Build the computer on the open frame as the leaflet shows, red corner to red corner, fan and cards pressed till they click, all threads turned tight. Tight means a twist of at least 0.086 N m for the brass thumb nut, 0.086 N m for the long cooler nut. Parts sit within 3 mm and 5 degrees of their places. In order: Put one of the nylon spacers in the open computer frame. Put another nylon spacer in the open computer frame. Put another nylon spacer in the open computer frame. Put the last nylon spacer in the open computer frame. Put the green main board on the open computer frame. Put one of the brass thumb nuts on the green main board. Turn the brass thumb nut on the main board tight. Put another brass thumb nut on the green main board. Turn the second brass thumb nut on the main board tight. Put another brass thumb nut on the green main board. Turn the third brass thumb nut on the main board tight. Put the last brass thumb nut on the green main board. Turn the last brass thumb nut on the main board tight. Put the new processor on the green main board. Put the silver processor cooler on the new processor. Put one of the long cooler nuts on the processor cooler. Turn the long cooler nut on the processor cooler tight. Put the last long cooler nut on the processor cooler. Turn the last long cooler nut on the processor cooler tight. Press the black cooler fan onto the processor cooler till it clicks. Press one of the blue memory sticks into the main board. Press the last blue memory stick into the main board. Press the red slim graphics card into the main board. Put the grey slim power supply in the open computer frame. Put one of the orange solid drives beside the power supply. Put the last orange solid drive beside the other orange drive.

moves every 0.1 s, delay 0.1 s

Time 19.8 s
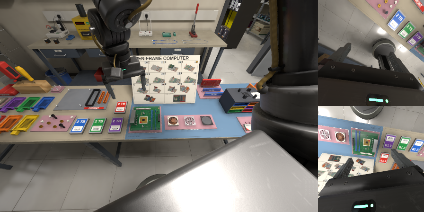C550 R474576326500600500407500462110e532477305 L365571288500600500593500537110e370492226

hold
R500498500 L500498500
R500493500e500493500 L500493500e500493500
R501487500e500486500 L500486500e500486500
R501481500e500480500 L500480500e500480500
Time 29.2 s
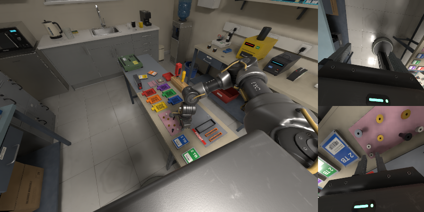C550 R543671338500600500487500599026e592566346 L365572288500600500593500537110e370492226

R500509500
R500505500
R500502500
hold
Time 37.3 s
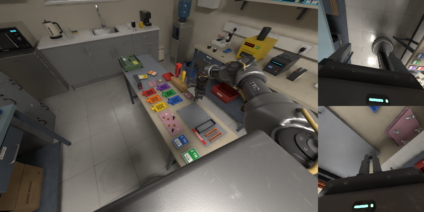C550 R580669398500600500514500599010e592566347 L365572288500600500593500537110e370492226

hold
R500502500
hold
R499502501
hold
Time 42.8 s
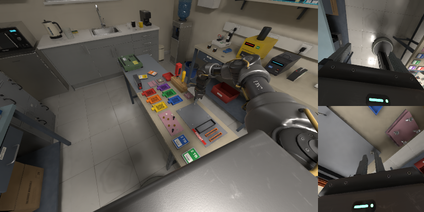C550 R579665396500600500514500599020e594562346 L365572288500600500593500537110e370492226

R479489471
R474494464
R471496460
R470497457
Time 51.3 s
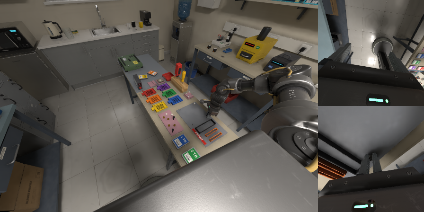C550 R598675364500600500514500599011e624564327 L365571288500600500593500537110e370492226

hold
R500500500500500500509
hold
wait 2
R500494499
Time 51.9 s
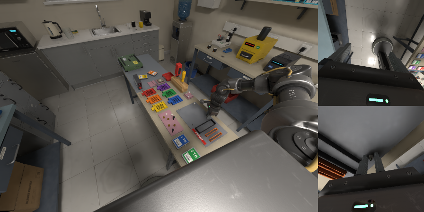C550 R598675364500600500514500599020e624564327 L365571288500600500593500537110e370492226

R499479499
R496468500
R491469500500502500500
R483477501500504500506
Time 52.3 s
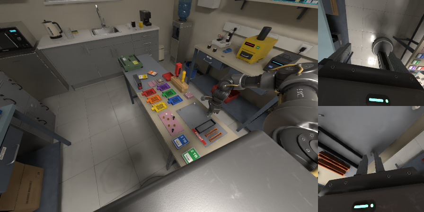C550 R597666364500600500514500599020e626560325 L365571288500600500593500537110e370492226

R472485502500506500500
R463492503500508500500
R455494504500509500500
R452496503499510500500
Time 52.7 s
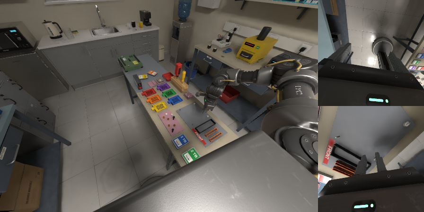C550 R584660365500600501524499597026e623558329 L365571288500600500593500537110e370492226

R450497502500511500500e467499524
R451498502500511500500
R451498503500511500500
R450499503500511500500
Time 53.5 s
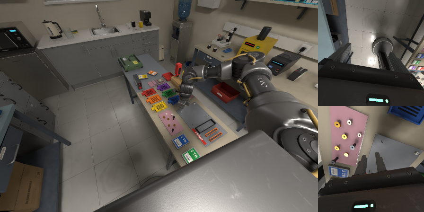C550 R542659368501600500553500585026e593560346 L365571288500600500593500537110e370492226

R468511501500507501500
R477512501500505500500
R486510501500503500500
R492506501
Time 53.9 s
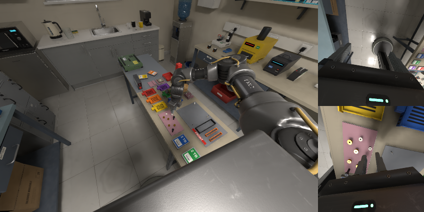C550 R530663369500600500561500580026e581564350 L365571288500600500593500537110e370492226

R497502500
hold
hold
hold
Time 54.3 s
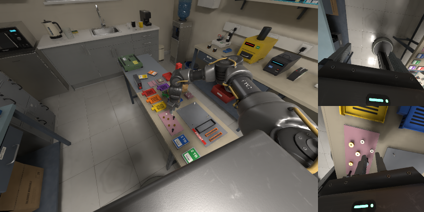C550 R529664369500600500561500579026e578566350 L365571288500600500593500537110e370492226

R500502500500502500500
R500504501500504500500
R501507501500507500500
R501509500500510500500
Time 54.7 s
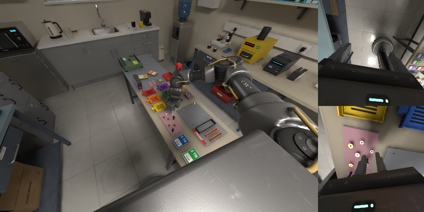C550 R529665369500600500564500577026e578566350 L365571288500600500593500537110e370492226

R501513500500512500500
R500515501501512500500
R500516500500510500500
R500514500500507500500
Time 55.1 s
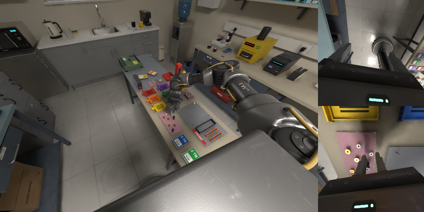C550 R529671369500600500576500565026e578570349 L365571288500600500593500537110e370492226

R500511500500504500500e497505499
R500507500e497501500
hold
hold
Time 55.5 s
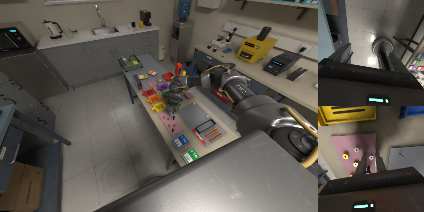C550 R529676369500600500580500560026e576573349 L365572288500600500593500537110e370492226

hold
R500500500500500500483
hold
R500500500
hold
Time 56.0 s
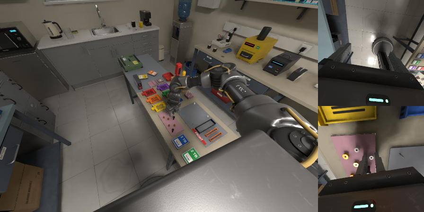C550 R529676369500600500580500560014e576573349 L365571288500600500593500537110e370492226

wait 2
R500500500500500500497
R500500500500500500497
R500500500500500500497
R500500500500500500497
R500500500500500500497
R501497499
R502484499500501500500
R504470497500504500500
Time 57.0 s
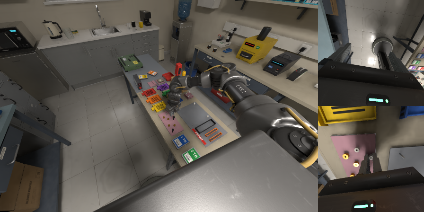C550 R529675369500600500580500560011e576573349 L365571288500600500593500537110e370492226

R510469493501509500500
R518476489500515500500
R527485483500522500500
R534491478500528500500
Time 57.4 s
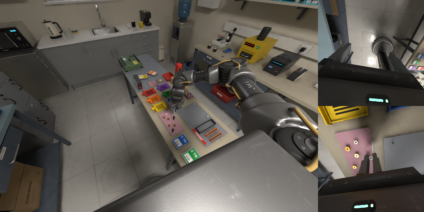C550 R534664367500600500587500550011e584567349 L365572288500600500593500537110e370492226

R540497474499533500500
R543499473499536500500
R542503473500535500500
R538506475500532500500e536500480
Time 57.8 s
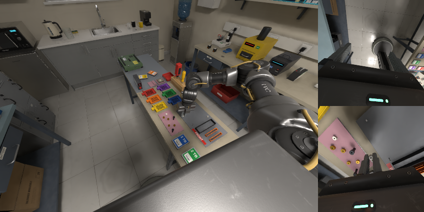C550 R549661356500600500600500505011e602567342 L365571288500600500593500537110e370492226

R530511480499525500500
R523514486499519500500
R514513491500512500500
R508509496500506500500
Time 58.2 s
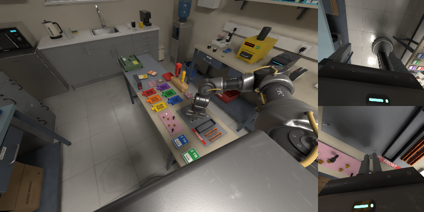C550 R563666347500600500594500467011e615568334 L365571288500600500593500537110e370492226

R503504498500503500500
hold
hold
hold
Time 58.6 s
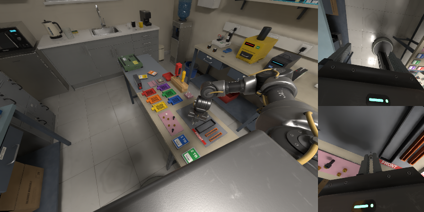C550 R565668346500600500592500461011e616569333 L365571288500600500593500537110e370492226

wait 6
R499500499
R499502499
R500504500
R500505500
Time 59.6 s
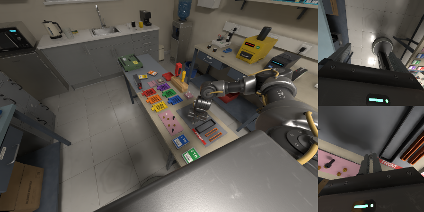C550 R564668346500600500592500461011e616569333 L365571288500600500593500537110e370492226

R500505500
R500506499
R500506499
R500506500
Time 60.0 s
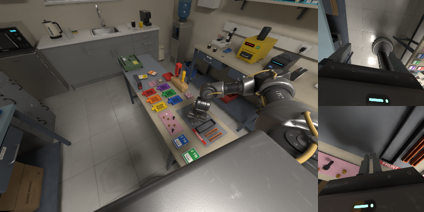C550 R565671346500600500592500461011e616570333 L365571288500600500593500537110e370492226

R500505500
R500505500
R500506500
R500506499
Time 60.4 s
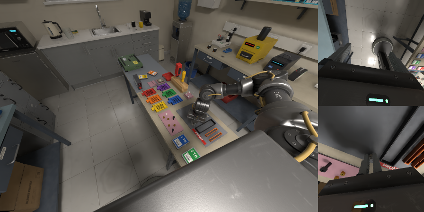C550 R565673346500600500592500461011e615572333 L365571288500600500593500537110e370492226

R500506499
R500504500
R500502500
R500500500
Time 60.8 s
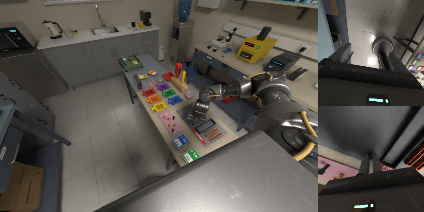C550 R565675346500600500592500461011e615573333 L365571288500600500593500537110e370492226

hold
hold
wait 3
R500500500500500500509
hold
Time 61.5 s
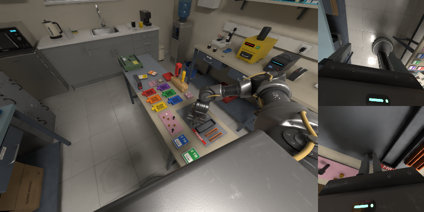C550 R565675346500600500592500461011e615573333 L365571288500600500593500537110e370492226

hold
hold
R500493500
R499478501500501500500
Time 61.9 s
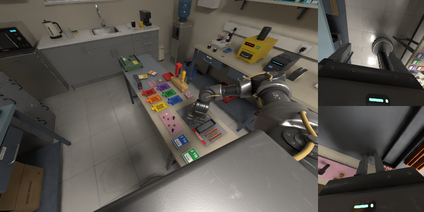C550 R565675346500600500592500461020e615573333 L365571288500600500593500537110e370492226

R496467502500503500500
R490470504500508500500
R482479509500514499506
R472488515499522500500
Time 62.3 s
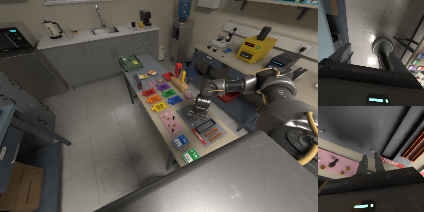C550 R563664347500600500590500456020e615568334 L365571288500600500593500537110e370492226

R463495520499529500500
R457498522500534500500e456501523
R454500523500537500500e452496523
R454500524500537500500e453498519
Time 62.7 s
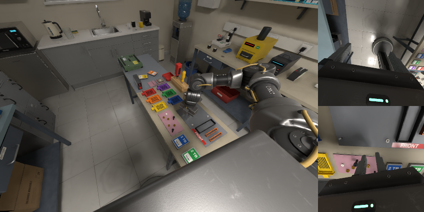C550 R548661354500600500565500424026e602568342 L365571288500600500593500537110e370492226

R455502524500536500500e453504515
R458506522500534500500
R462510519500531500500
R470512516501525500500
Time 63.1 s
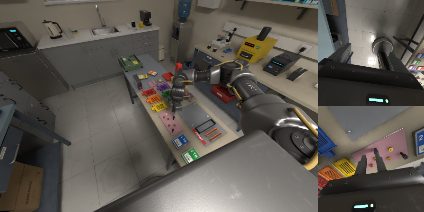C550 R529662365500600499517499402026e582569349 L365571288500600500593500537110e370492226

R478513511501518500500
R486510507501511500500
R493506503500506500500
R498503501
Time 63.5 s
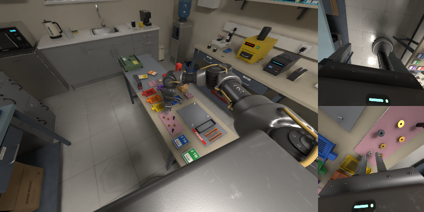C550 R519667370500600500489500401026e570574350 L365572288500600500593500537110e370492226

R500501501
hold
hold
R500500500501498500500
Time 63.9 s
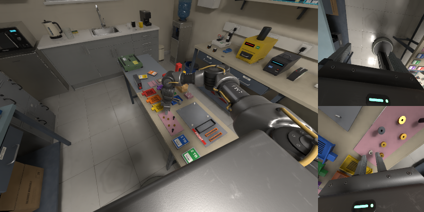C550 R518668371500600499486499401026e569575350 L365571288500600500593500537110e370492226

R500501500501496500500
R501503500500493500500
R501505500500491500500
R501508500500489500500
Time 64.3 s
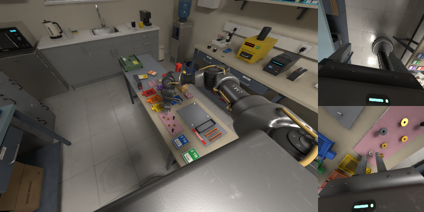C550 R518669371500600500494500400026e569575350 L365571288500600500593500537110e370492226

R501510500500488500500
R500511500500490500500
R500510500500493500500
R500509500500496500500
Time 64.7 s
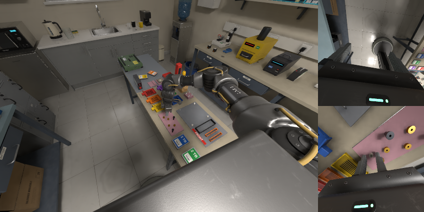C550 R518673371500600500509500400026e568576350 L365571288500600500593500537110e370492226

R500506500500498500500
hold
hold
R501500500500500500483
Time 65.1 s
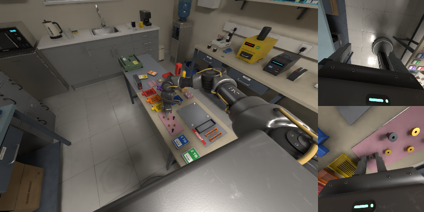C550 R518675371500600500512500401026e567578349 L365571288500600500593500537110e370492226

hold
R500500500
R500500500500500500496
hold
hold
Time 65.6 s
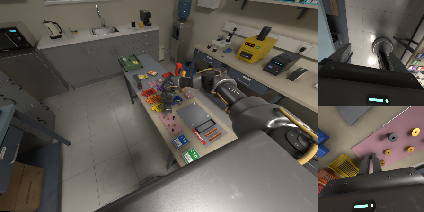C550 R519675371500600500512500401011e567578349 L365571288500600500593500537110e370492226

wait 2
R501483500
R504467501500502500500
R510467503500506501500e514478504
R518476505500509500500
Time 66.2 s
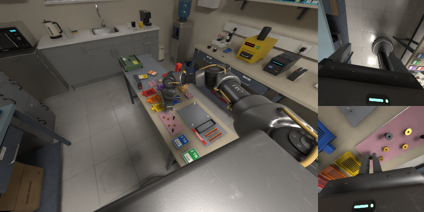C550 R520667371500600500510500401011e570574350 L365572288500600500593500537110e370492226

R528487509500514500500
R535496511500519500500
R540501513500522500500
R540503513500521500500
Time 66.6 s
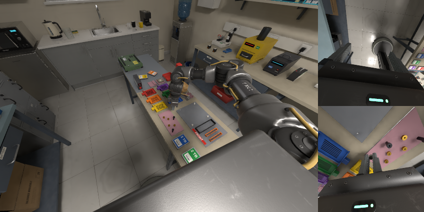C550 R532662375500600500487500401011e580569349 L365572288500600500593500537110e370492226

R533508510500517500500
R524512507500513500500
R515512505500509500500
R508509503500505500500
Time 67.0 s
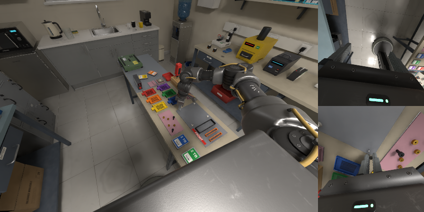C550 R545666379500600500464500407011e589571347 L365571288500600500593500537110e369492226

R502504501
hold
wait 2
R500500500
hold
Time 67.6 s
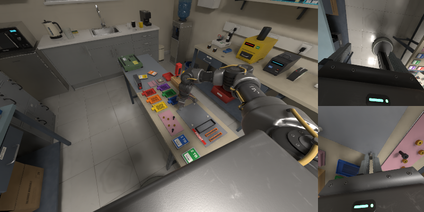C550 R546668380500600500461500408011e590573346 L365572288500600500593500537110e370492226

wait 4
R501500500
R501501500
R500504500
R500506500
R500506500
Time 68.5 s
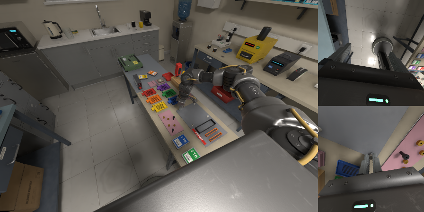C550 R546669380500600500461500408011e590573346 L365571288500600500593500537110e370492226

R500505500
R500505500
R500505500
R500506500
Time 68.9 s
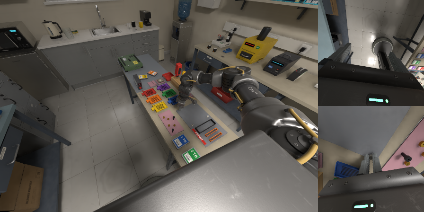C550 R547671380500600500461500408011e589575346 L365572288500600500593500537110e370492226

R500506500
R500506500
R500505500
R500506500
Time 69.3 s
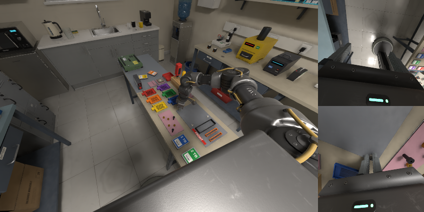C550 R547674380500600500461500408011e588576346 L365572288500600500593500537110e370492226

R500504500
R500502500
hold
hold
R500501500500500500510
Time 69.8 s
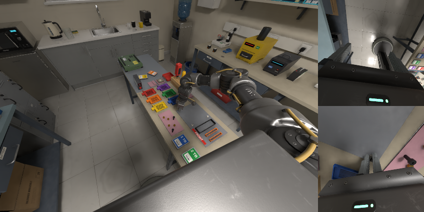C550 R547675380500600500461500408011e588577346 L365572288500600500593500537110e370492226

R500500500500500500509
hold
hold
R500489499
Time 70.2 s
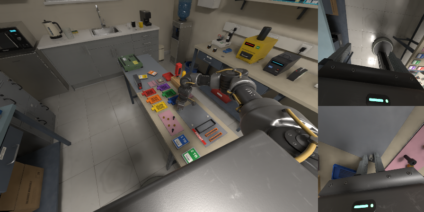C550 R547675380500600500461500408020e588577345 L365572288500600500593500537110e370492226

R500470498500499500500e507480503
R498459494500495500500
R495460488500491500500
R492467479500484500500e508476501
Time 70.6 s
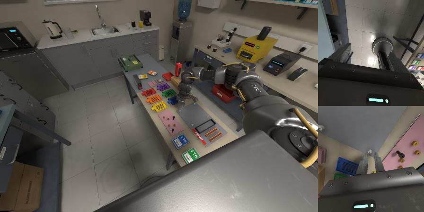C550 R546663378500600500466500406020e591570346 L365571288500600500593500537110e370492226

R488474471499477500500e505475501
R485479462499471500500e501476502
R482483456500465500500e496480503
R481487455500464500500e491486504
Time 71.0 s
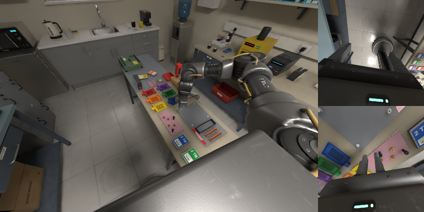C550 R540652364500600500502500400020e593560346 L365571288500600500593500537110e370492226

R482492458499467500500e487485505
R487496467499474500500e487487505
R492499478499483500500e491494503
R495500488499491500500e495501502
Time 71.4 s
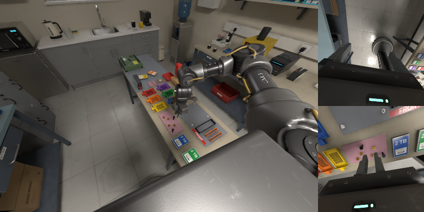C550 R534649349500600500544500410020e589554348 L365572288500600500593500537110e370493226

hold
R500500499500499500500
hold
hold
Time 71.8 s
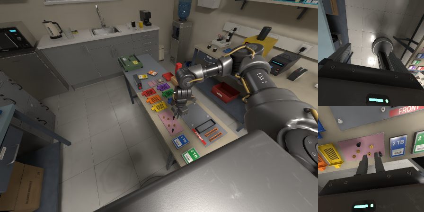C550 R533649346500600500549500413020e587554348 L365571288500600500593500537110e370492226

B497500497
B488500487
B474501472
L504497497 B461501458
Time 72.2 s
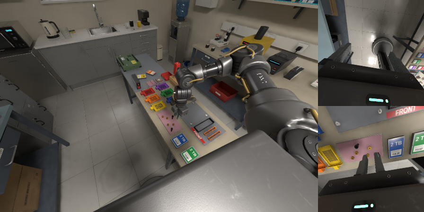C550 R533649346500600499549499413020e587554349 L366572288501600500593500537110e371492224

R506498495 B451502448
L505496495 B443503439
L502499497 B439504435
L499501500 B438504435
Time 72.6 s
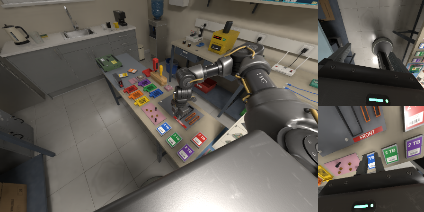C550 R533649346500600500549500413020e582554354 L365571288500600500593500537110e368492226

B440503438
B445503443
B453502451
B462502461
